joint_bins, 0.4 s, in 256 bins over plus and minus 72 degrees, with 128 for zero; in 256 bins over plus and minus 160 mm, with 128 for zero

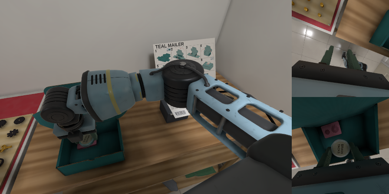R joints 110 1 -97 80 80 -83 91, 504 57 916, 15 -3 -99, -19 -98 1, 53. L joints 97 70 -80 126 76 -85 56, 419 321 935, 15 0 -99, 0 -100 0, 41. Torso joints 443. Base. Head -24 42. Camera 170 -34 1362, 68 -30 -67, -41 -91 0

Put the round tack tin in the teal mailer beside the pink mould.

128 120 128 117 128 129 121 120 128 128 128 128 128 128 128 95 128 128 128 128 128 128
